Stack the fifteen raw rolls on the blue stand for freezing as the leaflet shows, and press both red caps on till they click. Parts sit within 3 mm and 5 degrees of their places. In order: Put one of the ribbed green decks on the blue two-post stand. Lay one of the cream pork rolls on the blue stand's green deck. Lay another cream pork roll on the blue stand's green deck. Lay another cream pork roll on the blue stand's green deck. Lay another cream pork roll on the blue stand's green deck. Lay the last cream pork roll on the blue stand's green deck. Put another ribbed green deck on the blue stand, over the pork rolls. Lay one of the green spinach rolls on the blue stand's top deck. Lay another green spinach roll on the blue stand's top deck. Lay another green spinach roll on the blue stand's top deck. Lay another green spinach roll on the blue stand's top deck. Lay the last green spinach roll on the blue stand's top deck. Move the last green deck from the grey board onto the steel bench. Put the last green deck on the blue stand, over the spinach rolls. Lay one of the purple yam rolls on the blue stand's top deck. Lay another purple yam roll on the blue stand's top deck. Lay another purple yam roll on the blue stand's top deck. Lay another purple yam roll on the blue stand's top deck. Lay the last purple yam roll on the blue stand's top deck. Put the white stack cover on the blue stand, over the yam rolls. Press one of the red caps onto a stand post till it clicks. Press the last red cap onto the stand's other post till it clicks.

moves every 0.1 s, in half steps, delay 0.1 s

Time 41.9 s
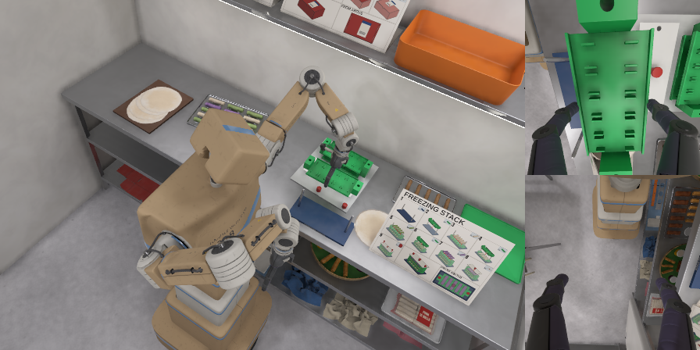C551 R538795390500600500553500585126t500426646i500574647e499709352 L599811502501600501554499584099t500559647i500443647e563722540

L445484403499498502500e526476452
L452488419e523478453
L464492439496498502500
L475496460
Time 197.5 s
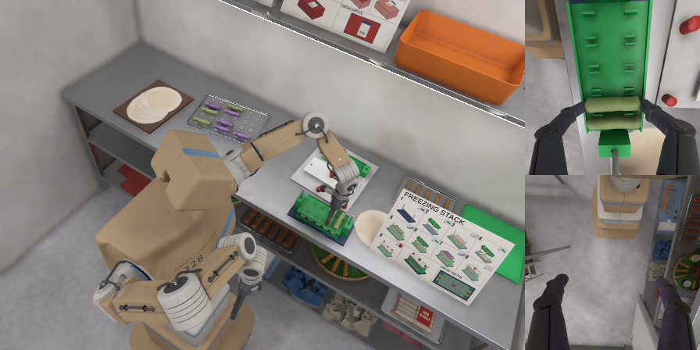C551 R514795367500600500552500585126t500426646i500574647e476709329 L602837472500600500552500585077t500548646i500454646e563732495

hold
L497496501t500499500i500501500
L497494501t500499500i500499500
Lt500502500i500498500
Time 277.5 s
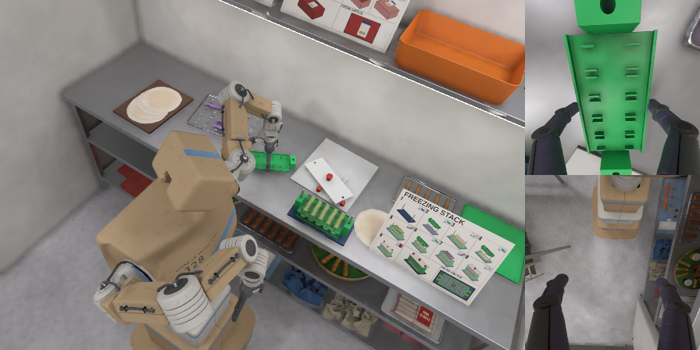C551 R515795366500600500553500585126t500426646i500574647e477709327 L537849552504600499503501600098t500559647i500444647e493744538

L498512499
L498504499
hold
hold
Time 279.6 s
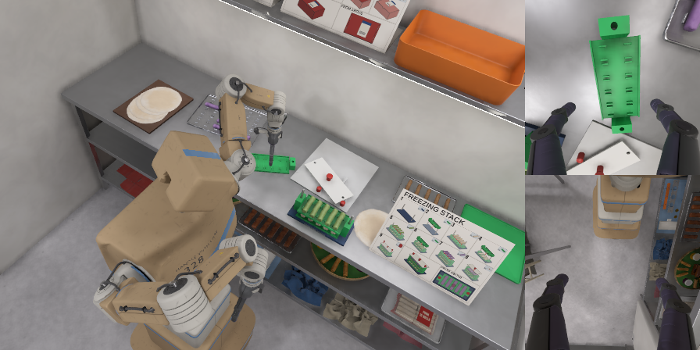C551 R515795366500600500553500585126t500426646i500574647e477709328 L541828548504600500510500600112t500565646i500436647e491733534

L553428420499520502500
L559450410499520502500
L565472404499520502500
L568486399499520502500e588492491
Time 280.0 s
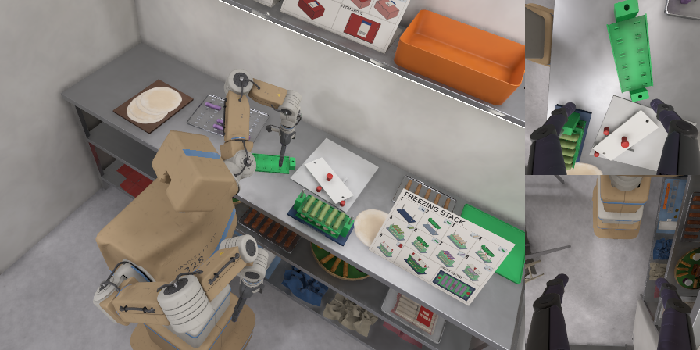C551 R515795366500600500553500585126t500426646i500574647e477709328 L552813531503600500524499597112t500565646i500436647e499725531

L569494397499518502500e597492485
L567498400499518502500e598496478
L566498399497520501500e598494467
L567498398498520499500e600500459
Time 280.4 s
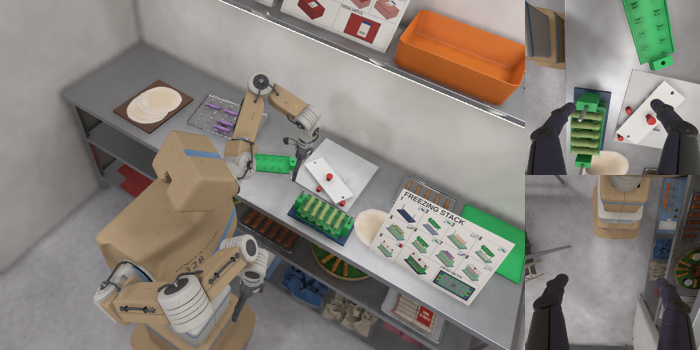C551 R516795366500600500553500585126t500426646i500574647e477709328 L567811510501600501537499593112t500565646i500436647e519723528

L568502399500518500500e603506451
L565510404500518500500e597506441
L552530422498514499500
L533550447
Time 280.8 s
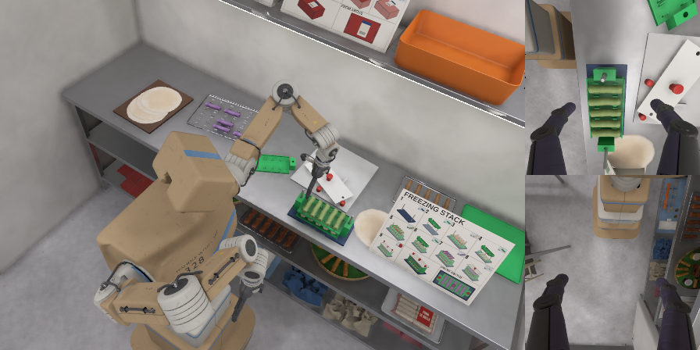C551 R516795366500600500553500585126t500426646i500574647e476709328 L582813489499600501550499587112t500565646i500436647e540723517

L514552476
L504542493
L500526500
L497512501
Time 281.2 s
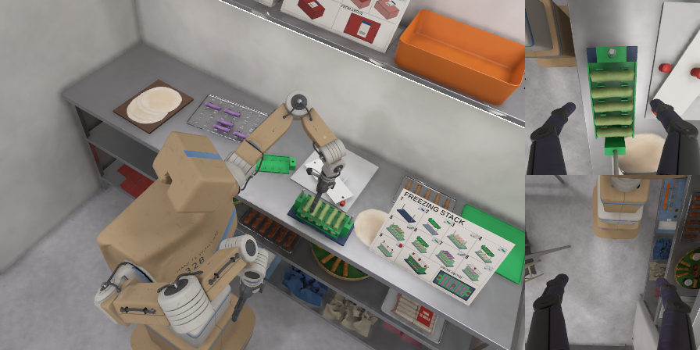C551 R515795366500600500553500585126t500426646i500574647e476709328 L587824482499600500552500585112t500565646i500436647e549727512

L497504501
L498502499
hold
hold
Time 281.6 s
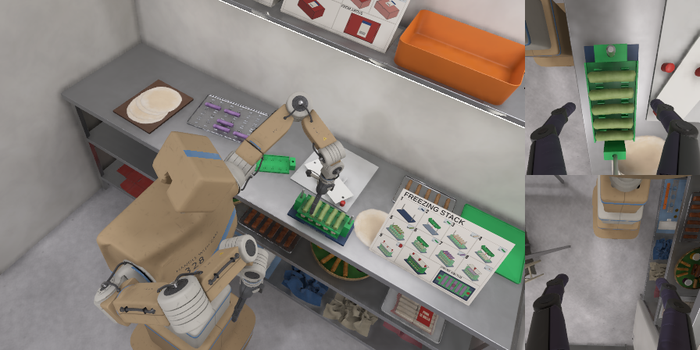C551 R515795366500600500553500585126t500426646i500574647e476709328 L587826482500600500552500585112t500565646i500436647e550729512

hold
L496512500t500497500i500502500
L495528497500498500500t500495500i500504500
L495538497500496500500
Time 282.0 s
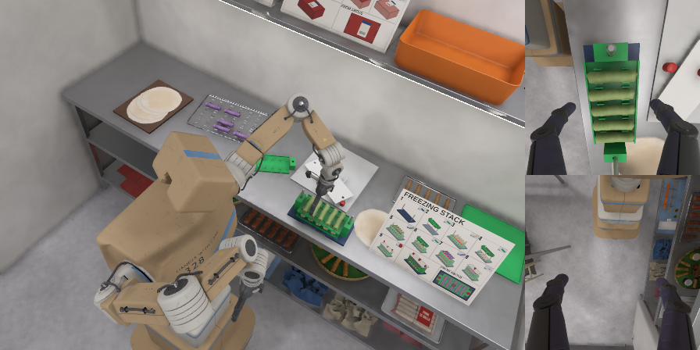C551 R515795366500600500553500585126t500426646i500574647e476709328 L587828482500600500552500585110t500564647i500437647e551729512

L497538498t500497500i500504500
L497532498500498500500i500504500
L497520498t500498500
L496510500t500501500
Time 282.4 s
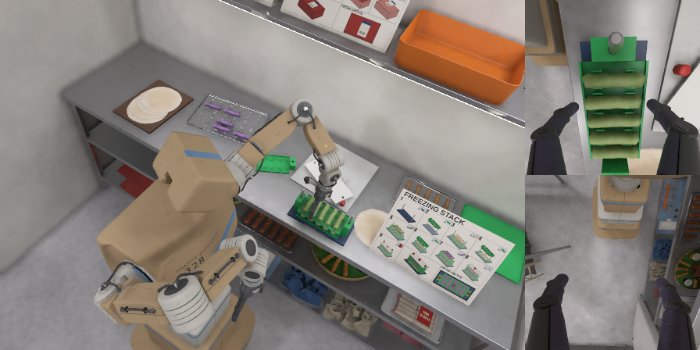C551 R516795366500600500553500585126t500426646i500574647e476709328 L587836481499600500550500586101t500559647i500442647e554734511

Lt500496501i500509501
Lt500499500i500503500
Lt500493500i500511500
Lt500496499i500503499
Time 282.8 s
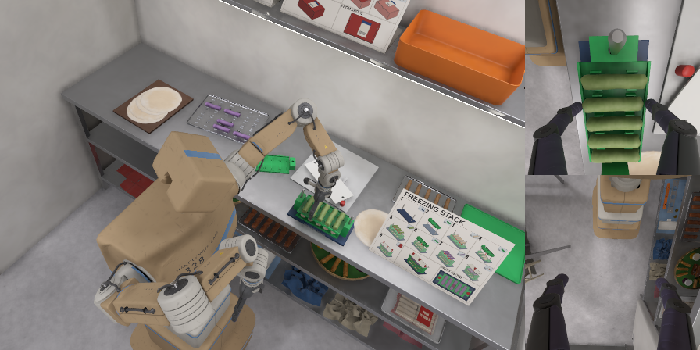C551 R515795366500600500553500585126t500426646i500574647e476709328 L587837481500600500550500586093t500557647i500448647e554734511

Lt500491499i500504499
Lt500502500i500501500
Lt500499500i500508500
L497494501i500510500
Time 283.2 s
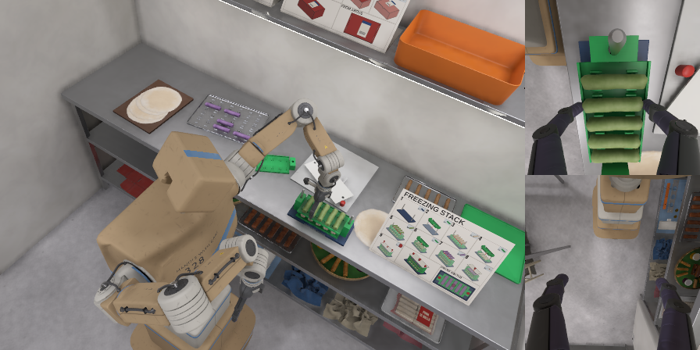C551 R515795366500600500553500585126t500426646i500574647e476709328 L587837481500600500550500586086t500553646i500450646e554734511

L497478501t500493500i500511500
L497460501500502500500t500491500
L499454502501504498500i500509500
L498462503500504500500
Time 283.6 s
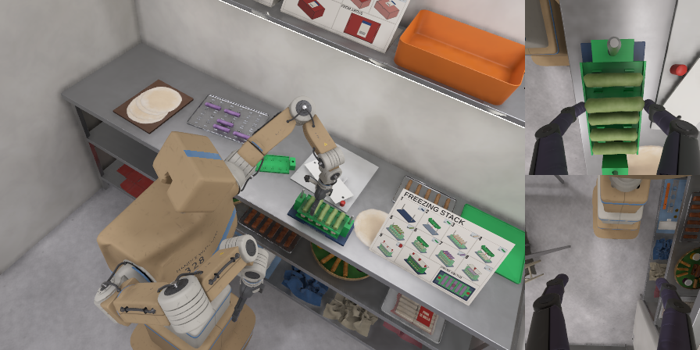C551 R515795366500600500553500585126t500426646i500574647e476709328 L587832481500600500551500586082t500552646i500454647e553733512

L498482503500502500500
L497498501i500510499
L497502501
hold
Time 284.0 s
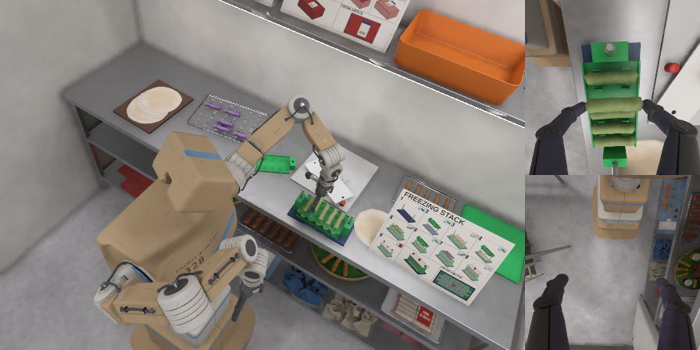C551 R515795366500600500553500585126t500426646i500574647e476709328 L587830482500600500552500585079t500551646i500455647e551731512

hold
Lt500496500i500505500
L497500498t500498500i500503500
L495514497t500499500i500501500
L495530497
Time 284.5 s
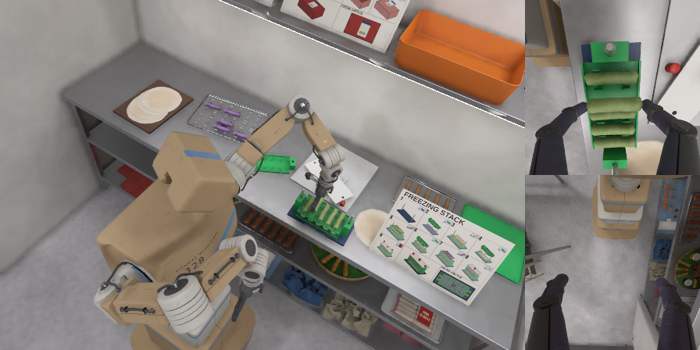C551 R515795366500600500553500585126t500426646i500574647e476709328 L587831482500600500552500585078t500551646i500456646e551731512

L495532497i500501500
L497524498t500499500i500501500
L497510501t500500501
hold
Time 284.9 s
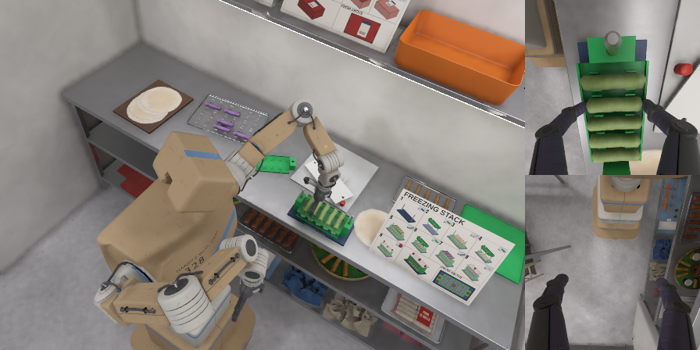C551 R516795366500600500553500585126t500426646i500574647e476709328 L587837482500600500552500585079t500551646i500456646e554734512

L496496500i500501500
Lt500499499
Lt500498499
L498496499t500499500
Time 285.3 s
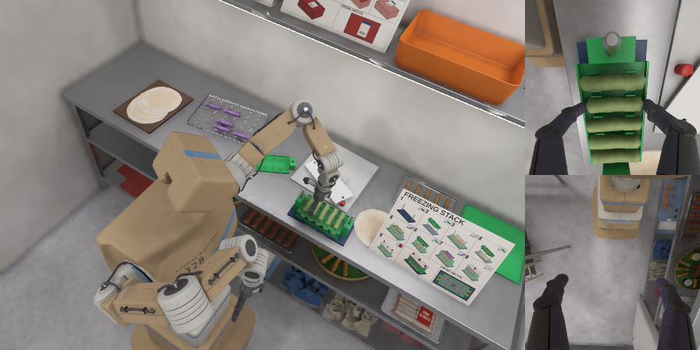C551 R515795366500600500553500585126t500426646i500574647e476709328 L587837482500600500552500585079t500552646i500456646e554735512

L498494499t500501501i500499500
Lt500504501i500497500
L496494500t500506500i500494500
L496494500t500515499i500482500
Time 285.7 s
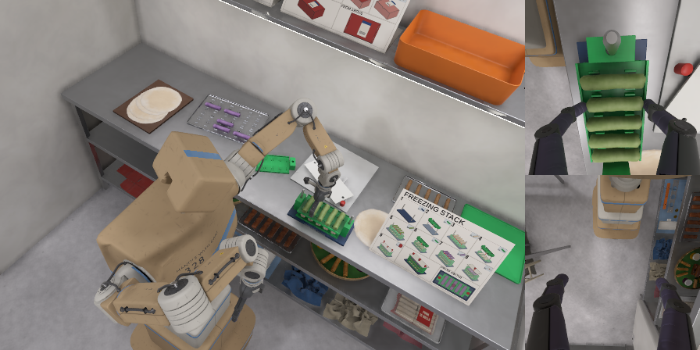C551 R515795366500600500553500585126t500426646i500574647e476709328 L587837482500600500552500585084t500554647i500454646e554735512

L496490500t500511499i500483500
L498478499
L498460499t500500499
L497434501t500499500
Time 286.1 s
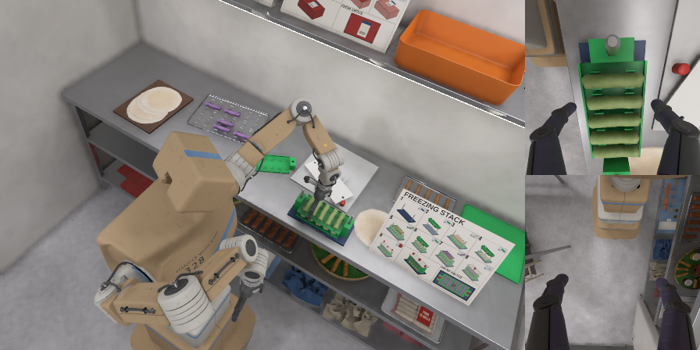C551 R515795366500600500553500585126t500426646i500574647e476709328 L587834482500600500552500585112t500566646i500437647e553734512

L496416500
L496416500
L496422500
L497442501
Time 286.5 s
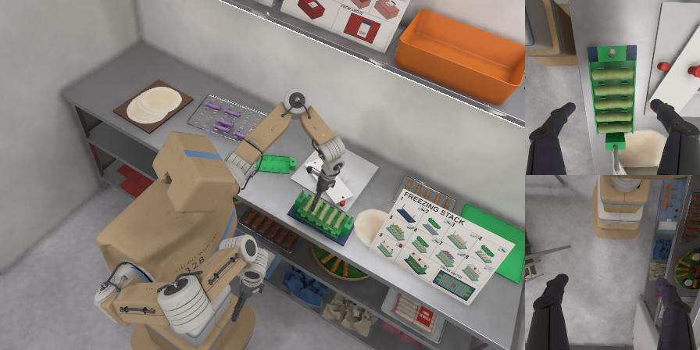C551 R515795366500600500553500585126t500426646i500574647e476709328 L587818482501600500552500585112t500565646i500436646e548726513

L498460499
L497478498
hold
L496496500
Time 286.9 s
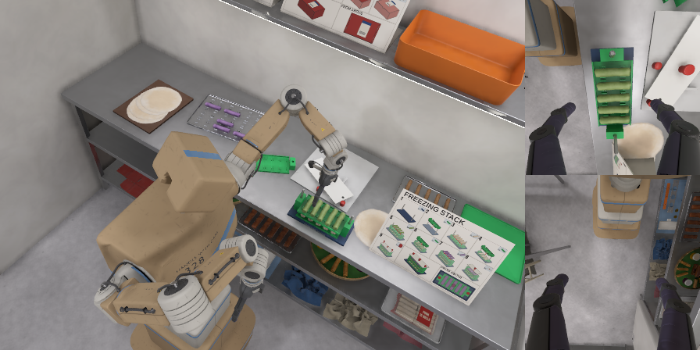C551 R515795366500600500553500585126t500426646i500574647e476709328 L587811481500600500552500585112t500565646i500436646e545722512

hold
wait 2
L484498519500498500500
L470496540500494500500
L453496565500488500500e449504544
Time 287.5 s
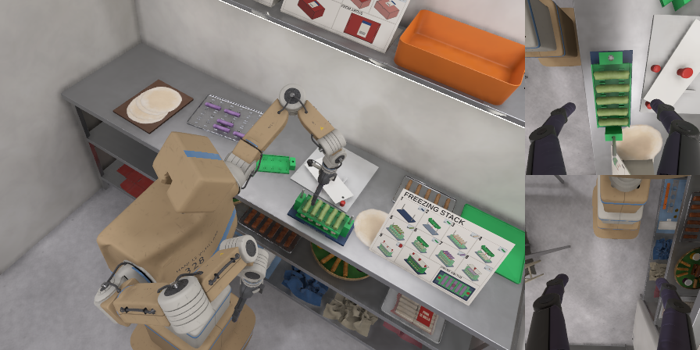C551 R516795366500600500553500585126t500426646i500574647e476709328 L585812484500600500551500586112t500565646i500436646e544722513

L439496585500484500500e428490544
L429496598500482500500e412488544
L426498600502482501500e410490536
L425504605502480501500e411498529
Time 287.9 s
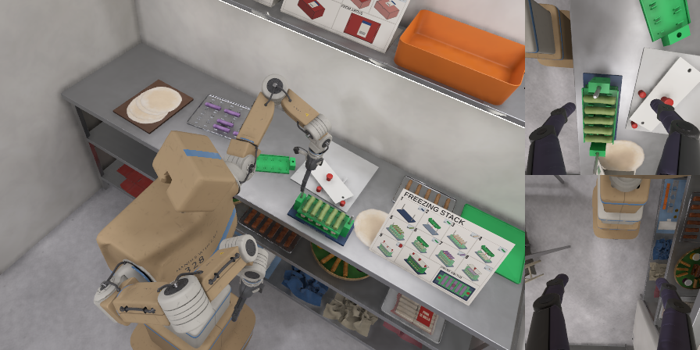C551 R515795366500600500553500585126t500426646i500574647e477709328 L573811502501600499541501591112t500565646i500436646e529722524

L425510605502480501500e414502524
L426516603502480501500e424504516
L425518605502480501500
L427520601502482501500
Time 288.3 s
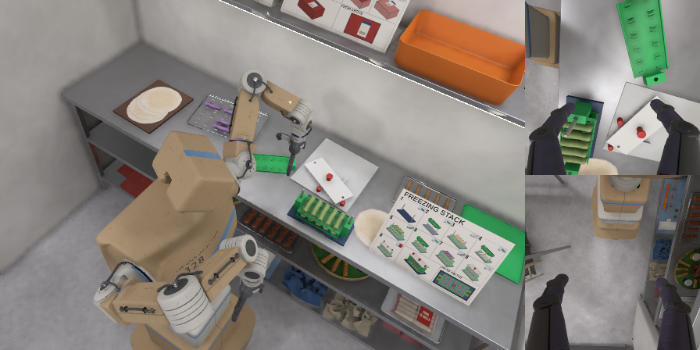C551 R515795366500600500553500585126t500426646i500574647e477709328 L558815525501600499527501596112t500565646i500436646e509722529

L430528600502480501500
L435544592502480501500
L443560582502482501500
L458574561504484500500
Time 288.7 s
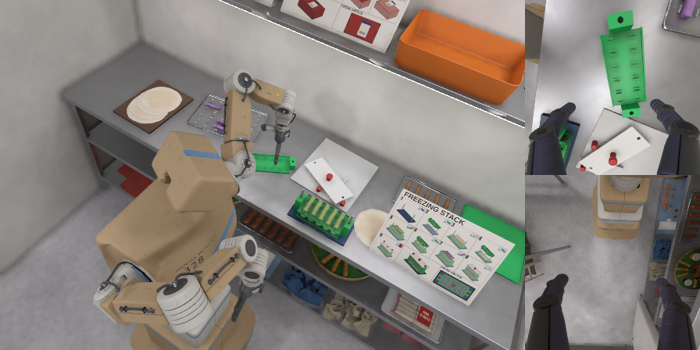C551 R515795366500600500553500585126t500426646i500574647e476709328 L544823545500600498514502599112t500565646i500436646e498724531

L474578533504484500500
L486562515503488499500
L493540508
L496522502502498501500
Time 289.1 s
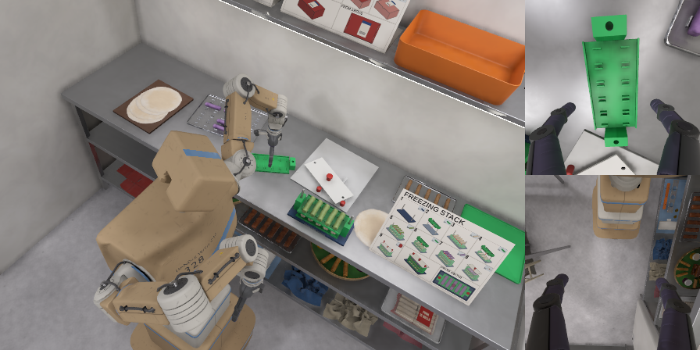C551 R515795366500600500553500585126t500426646i500574647e477709328 L539838552500600499504501600112t500565646i500436646e498733535

L497510501502498501500
L498504499
hold
hold
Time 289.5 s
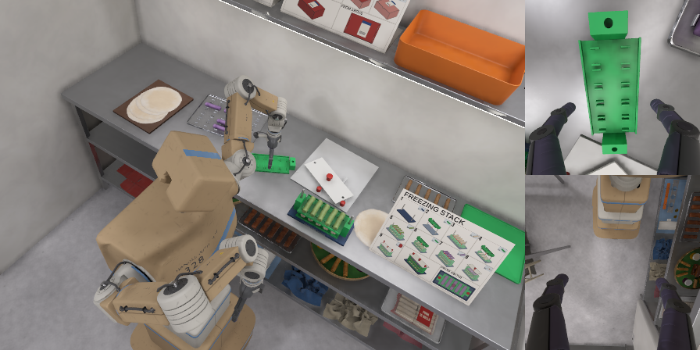C551 R515795366500600500553500585126t500426646i500574647e476709328 L539841553500600500503500600112t500565646i500436646e499735536

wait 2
L497516498
L497536498
L498542499
L498536499
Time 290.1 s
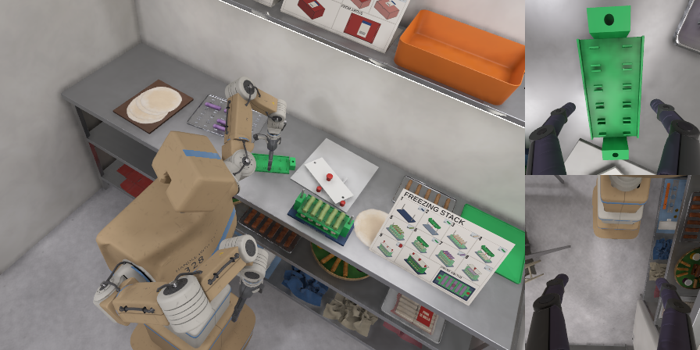C551 R515795366500600500553500585126t500426646i500574647e476709328 L538845552500600500503500600112t500565646i500436646e500738537

L497528498
L497518498501500498500
L498508499
L497502501
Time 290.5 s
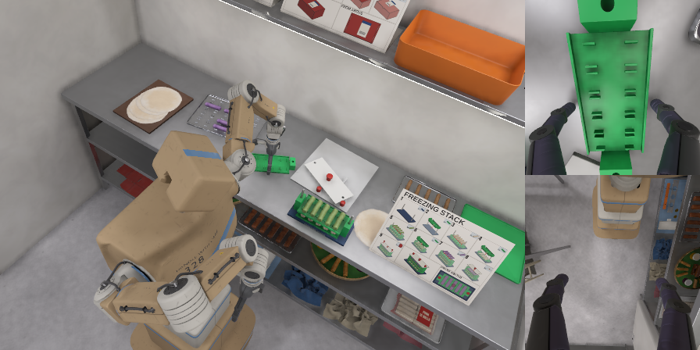C551 R515795366500600500553500585126t500426646i500574647e476709328 L539852552500600500503500600112t500565646i500436646e502742538

hold
hold
Lt500489500i500511500
Lt500495501i500508502
Lt500490502i500515503
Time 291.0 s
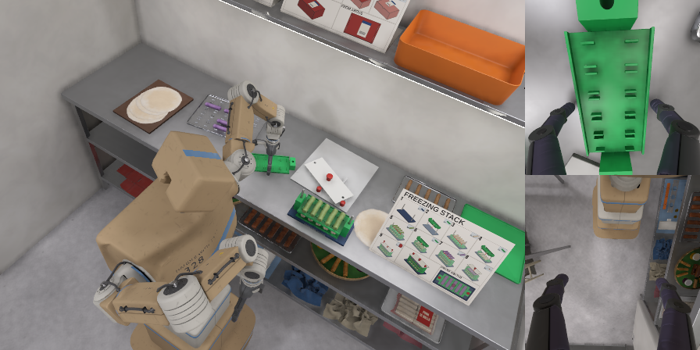C551 R515795366500600500553500585126t500426646i500574647e477709328 L539852552500600500503500600111t500564646i500436646e502742538

Lt500488501i500520502
L498492499t500488501
L497480501
L496450500t500489501
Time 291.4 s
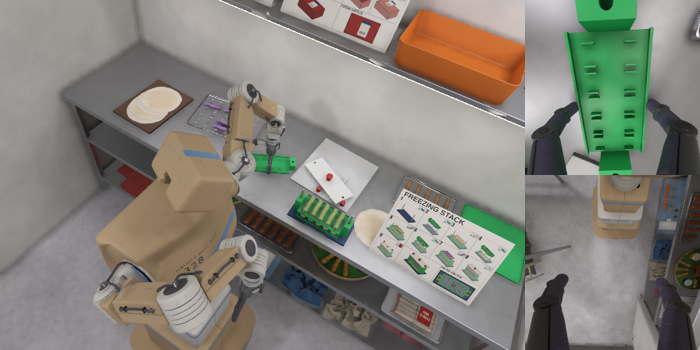C551 R515795366500600500553500585126t500426646i500574647e477709328 L539852552500600500503500600099t500558647i500443647e502742538

L497416498500502500500
L497390494500506500500
L499378486500512500500
L509390461500516500500
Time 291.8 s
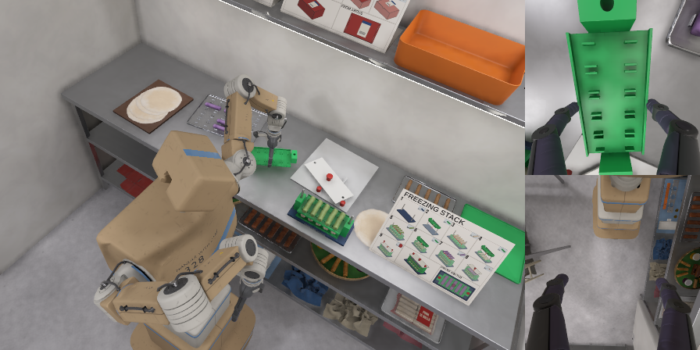C551 R515795366500600500553500585126t500426646i500574647e476709328 L539836552500600500505500600099t500558647i500443647e498732534

L520412422498516499500
L528440392497516501500
L530458376497518501500
L532466373497518501500e523510509
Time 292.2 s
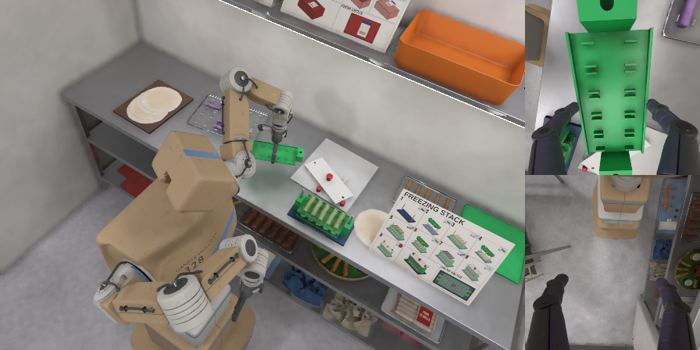C551 R515795366500600500553500585126t500426646i500574647e477709328 L543818538500600501516499599099t500558647i500443647e495720528

L532468373497518501500e535532523
L534468374498518499500e558522515
L533472371498518499500e579496495
L533478371497516501500e594486481
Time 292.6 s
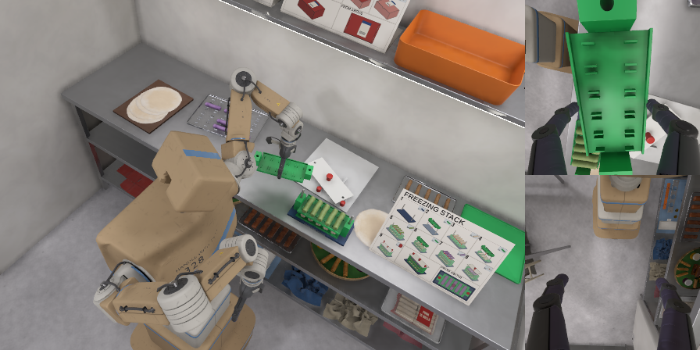C551 R515795366500600500553500585126t500426646i500574647e477709328 L550812511500600501529499596099t500558647i500443647e503722530

L533486367497518501500e612494470
L535492365497518501500e622496458
L533496367496516500500e620488438
L530498376496514500500e601476422
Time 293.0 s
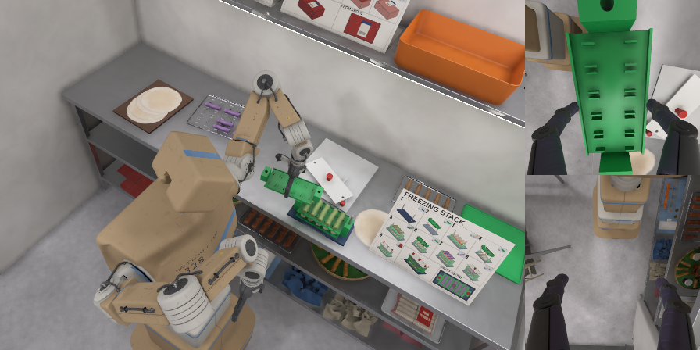C551 R515795366500600500553500585126t500426646i500574647e476709328 L558809484500600502542498591099t500558647i500443647e526719523

L527500386496514500500e583478417
L520504410496512500500e562488430
L513510438496508500500
L505512468496506500500
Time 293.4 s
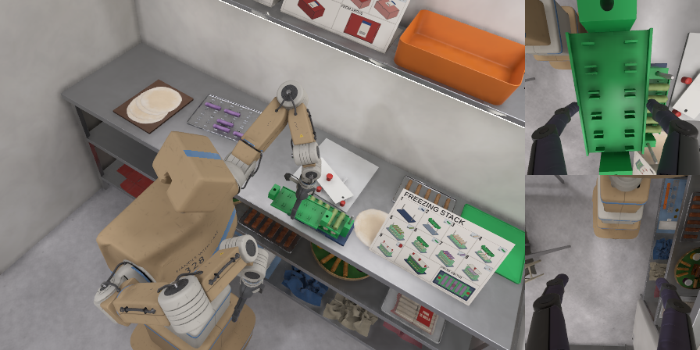C551 R516795366500600500553500585126t500426646i500574647e477709328 L564810462500600502551498586099t500558647i500443647e544713505

L500508488
L499504497497500498500
L498502499
hold
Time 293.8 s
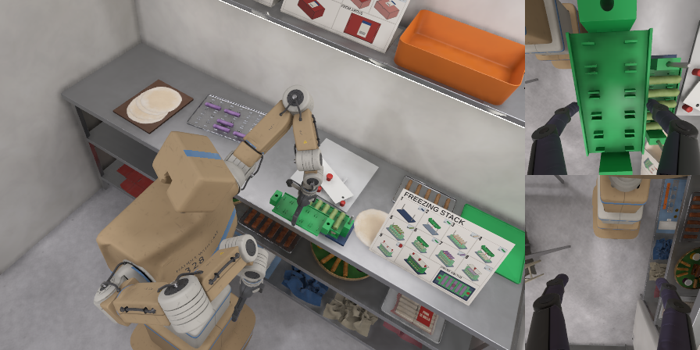C551 R515795366500600500553500585126t500426646i500574647e477709328 L565812458500600500553500585099t500558647i500443647e547714502

hold
hold
hold
hold
